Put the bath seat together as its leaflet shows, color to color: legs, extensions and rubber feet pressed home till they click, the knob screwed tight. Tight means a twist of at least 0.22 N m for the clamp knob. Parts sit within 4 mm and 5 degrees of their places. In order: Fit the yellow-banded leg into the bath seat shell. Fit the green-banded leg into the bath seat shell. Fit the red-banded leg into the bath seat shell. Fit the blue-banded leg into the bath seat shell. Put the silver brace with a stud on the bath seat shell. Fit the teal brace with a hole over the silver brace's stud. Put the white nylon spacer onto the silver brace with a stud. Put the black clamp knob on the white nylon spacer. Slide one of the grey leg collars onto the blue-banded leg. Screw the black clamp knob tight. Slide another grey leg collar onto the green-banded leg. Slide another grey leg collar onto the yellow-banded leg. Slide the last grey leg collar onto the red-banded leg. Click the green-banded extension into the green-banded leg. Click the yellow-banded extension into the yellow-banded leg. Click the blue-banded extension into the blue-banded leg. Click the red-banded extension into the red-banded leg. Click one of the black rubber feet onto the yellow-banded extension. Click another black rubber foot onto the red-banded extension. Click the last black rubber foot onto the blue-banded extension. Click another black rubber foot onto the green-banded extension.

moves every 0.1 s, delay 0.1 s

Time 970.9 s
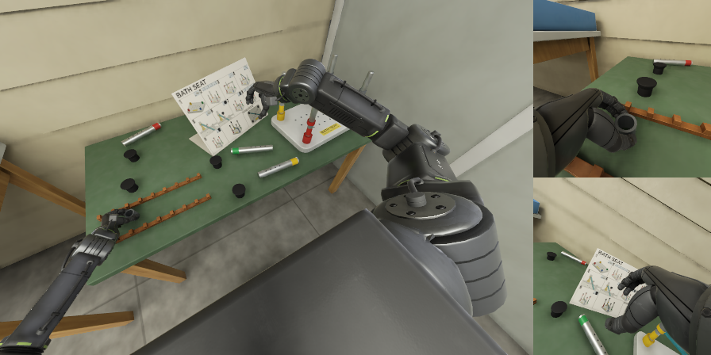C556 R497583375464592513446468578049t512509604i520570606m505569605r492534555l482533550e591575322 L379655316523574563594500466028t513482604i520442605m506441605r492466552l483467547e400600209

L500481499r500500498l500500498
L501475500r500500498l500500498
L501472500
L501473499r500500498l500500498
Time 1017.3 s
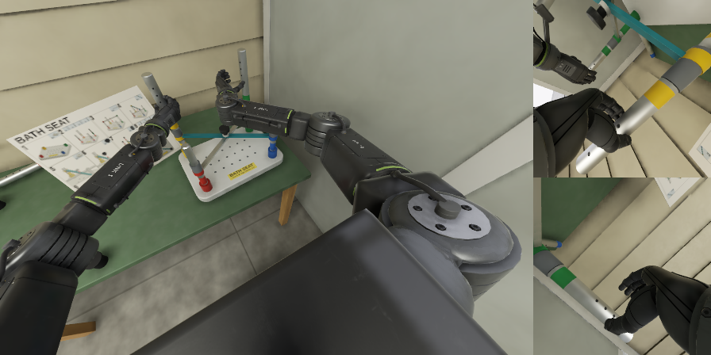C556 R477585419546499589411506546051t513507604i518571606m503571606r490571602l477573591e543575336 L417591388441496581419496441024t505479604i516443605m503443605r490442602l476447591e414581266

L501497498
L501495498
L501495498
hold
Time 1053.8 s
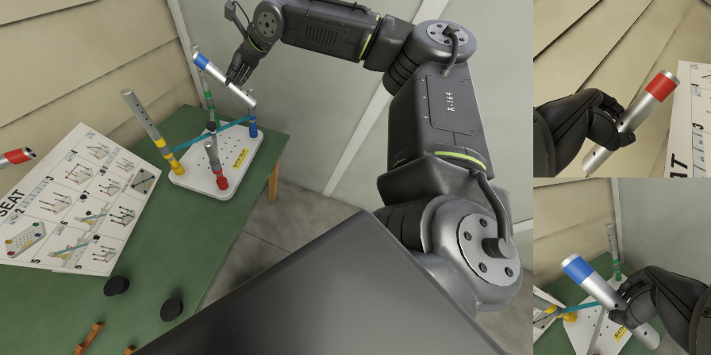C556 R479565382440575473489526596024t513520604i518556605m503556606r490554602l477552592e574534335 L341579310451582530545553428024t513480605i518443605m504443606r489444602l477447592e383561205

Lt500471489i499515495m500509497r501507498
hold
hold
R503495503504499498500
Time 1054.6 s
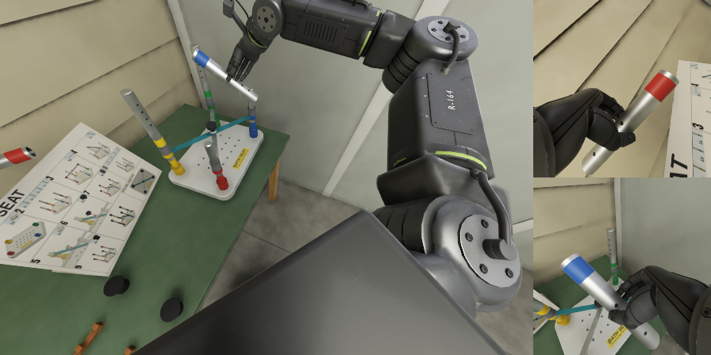C556 R480563386447582479487516598024t513520604i518556605m503556606r490554602l477552592e573532335 L341580310452582530545553428024t513479605i517443605m503443606r490444602l477447592e383561205

R510487519522492487500
R510490519521492486500
R509491519521492485500
R509492519521491485500
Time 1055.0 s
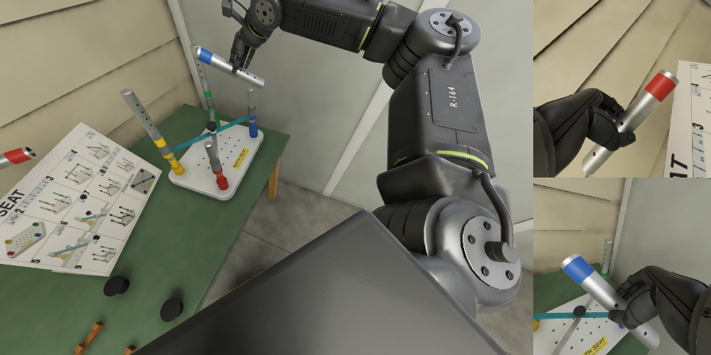C556 R483560393461592495479496598024t513520604i518556605m503556606r490554602l477552592e572530335 L341579310452582530545553428024t513479605i517443605m503443606r490444602l477447592e383561205

R509492519521491485500e495492499
R509492518521491485500
R509492517521491484500
R509492516520492484500
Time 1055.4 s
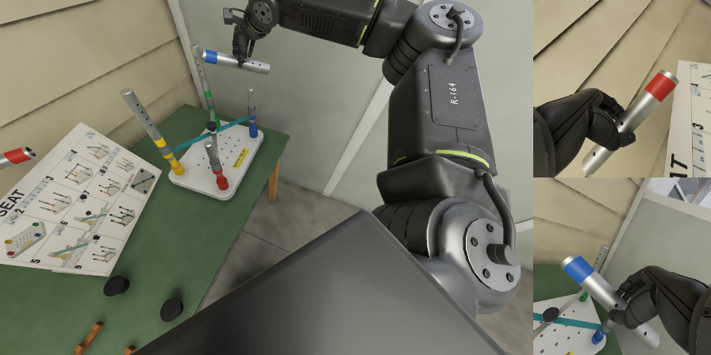C556 R486557399476596513467480592024t513520604i518557605m503556606r490554602l477552592e571528334 L341579310452582530545553428024t513479605i517443605m503443606r490444602l477447592e383561205

R508493516520492484500
R508493516520492484500
R507493515520491483500
R507493514520491483500
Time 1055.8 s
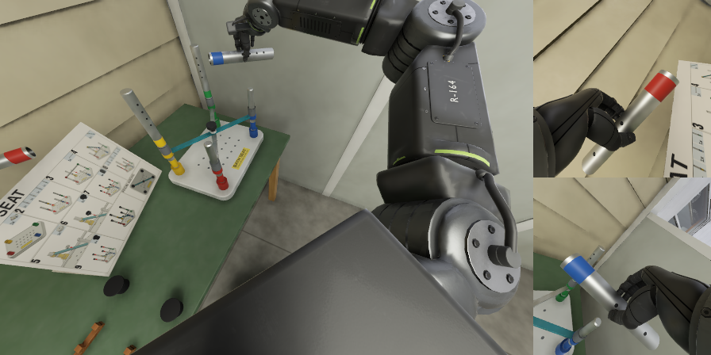C556 R489556405491594532455468583024t513520604i518557605m503556606r490554602l477552592e570527334 L341579310452582530545553428024t513479605i517443605m503443606r490444602l477447592e383561205

R506493513519491483500
R506493513519492483500e495495500
R506493513519492482500
R505494512519492482500
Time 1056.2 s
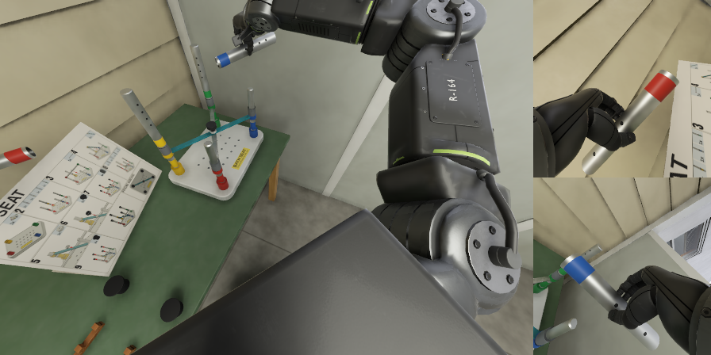C556 R491553411505585552439461569024t514520604i518557605m503556605r490554602l477552592e569526334 L341579310452582530545553428024t513479605i517443605m503443606r490444602l477447592e383561205

R504494511519492482500
R503495510519492482500
R503495509519492482500
R502496508518493482500
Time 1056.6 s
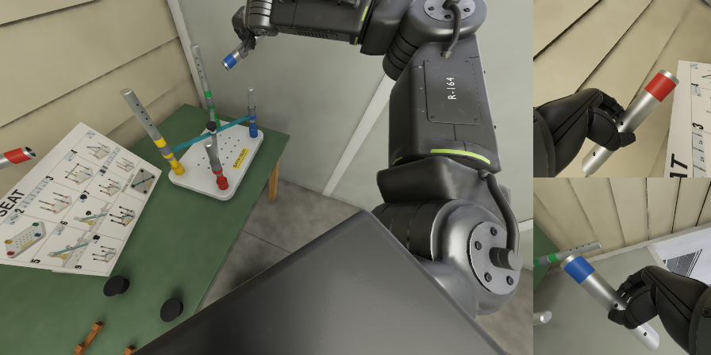C556 R492552414514573567428461557024t514520604i518557605m503556605r490554602l477552592e569526334 L341579310452582530545553428024t513479605i517443605m503443606r490444602l477447592e383561205

R502497507518493481500
R501498507518493481500e495499501
R500499506518493481500
R499500505518493481500
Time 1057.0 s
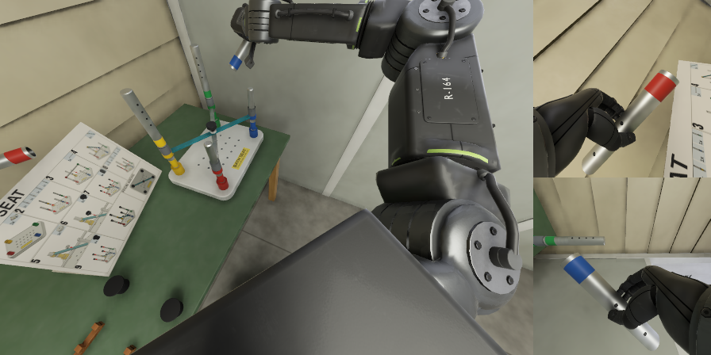C556 R492550417522555581417467544024t514520604i518557605m503556605r490554602l477552592e568526334 L341579310452582530545553428024t513479605i517443605m503443606r490444602l477447592e383561205

R499502504518493481500
R498504503519493481500
R497507503519493481500
R497511502518493481500
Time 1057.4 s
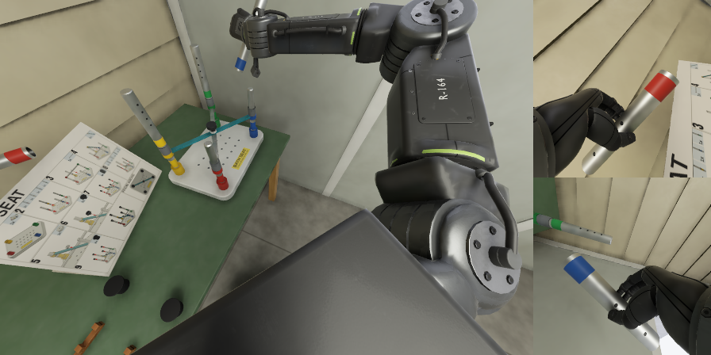C556 R492551419524533591408478533024t514520604i518557605m503556605r490554602l477552592e567528335 L341579310452582530545553428024t513479605i517443605m503443606r490444602l477447592e383561205

R496515501518494481500t500529489e494510504
R495519499517494482500
R495524498516495484500
R495527498514495486500
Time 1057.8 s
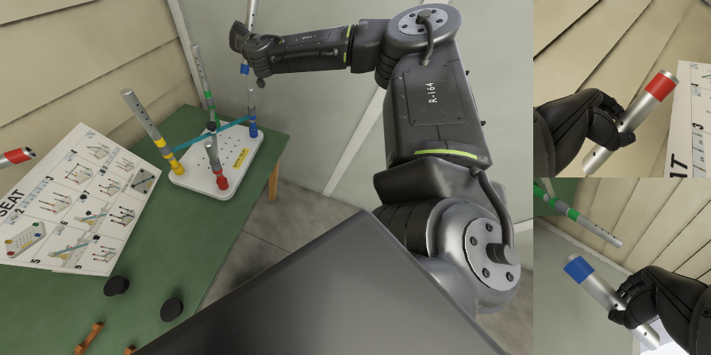C556 R490555420523511597403491524024t513520604i518557605m503556605r490554602l477552592e566531336 L341579310452582530545553428024t513479605i517443605m503443606r490444602l477447592e383561205

R496529498512496488500
R498525498509497491500
R499520498506498494500
R500512498
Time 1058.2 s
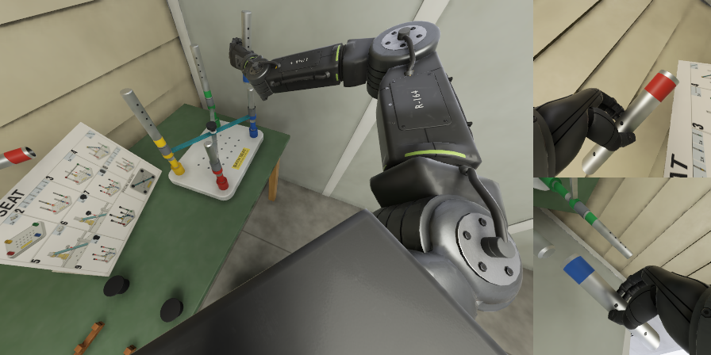C556 R489563419520498598402500520024t513520604i518557605m503556605r490554602l477552592e565537337 L341579310452582530545553428024t513479605i517443605m503443606r490444602l477447592e383561205

hold
R501502499
hold
hold
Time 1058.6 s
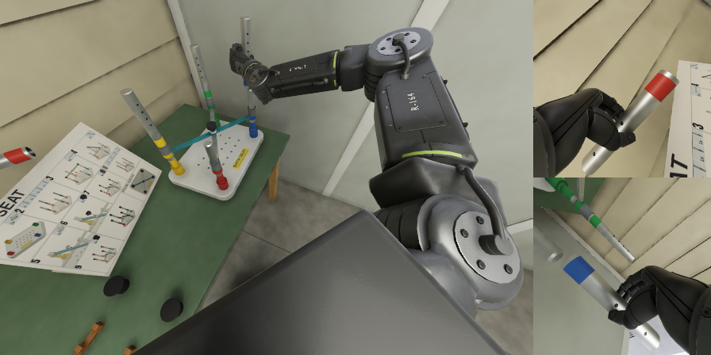C556 R488565419519497598402501519024t513520604i518557605m503556605r490554602l477552592e565538338 L341579310452582530545553428024t513479605i517443605m503443606r490444602l477447592e383561205

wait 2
R501499499501500500500
R502500499501500498500 Lt499472490m501509497r500507497
R504501500502500496500
R504502500502500495500
hold
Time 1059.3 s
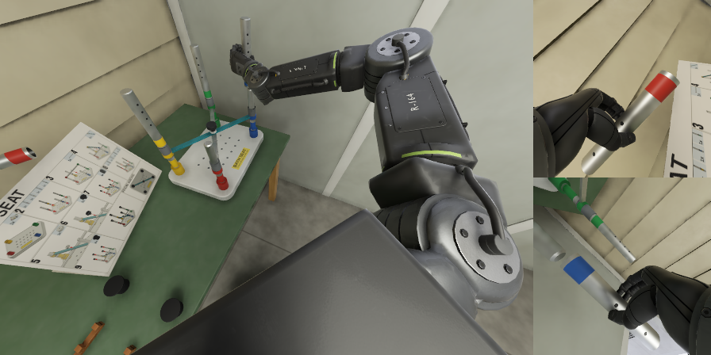C556 R489566420519494598402504519024t513520604i518557605m503556605r490554602l477552592e565538338 L341579310452582530545553428024t513480605i517443605m504444606r489444602l477447592e383561205

hold
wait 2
Lr501505498
R502499499
hold
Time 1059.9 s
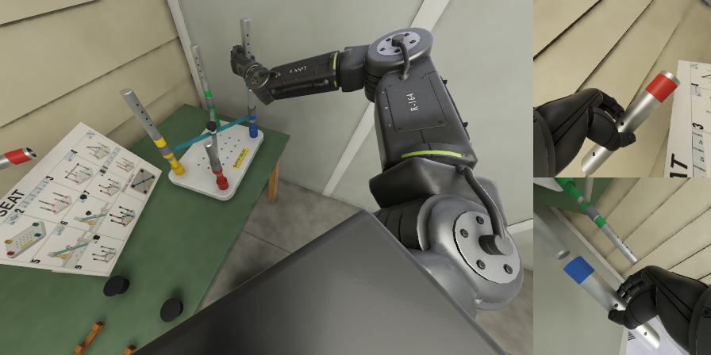C556 R489566420519494598402505519024t513520604i518557605m503556605r490554602l477552592e565538338 L341579310452582530545553428024t512480605i517443605m504444606r489444601l477447592e383561205

hold
R502499499
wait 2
R501503498
R501507498499500500500
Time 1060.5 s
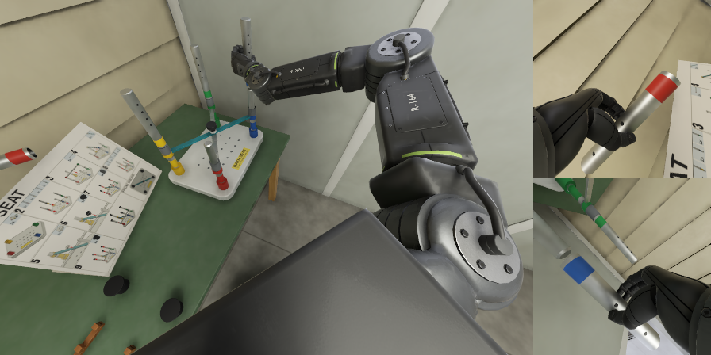C556 R490566420519494598402505519024t513520604i518557605m503556605r490554602l477552592e565538338 L341579310452582530545553428024t512480605i517443605m504444606r489444601l477447592e383561205

R500512498
R500513499
R501510499
hold
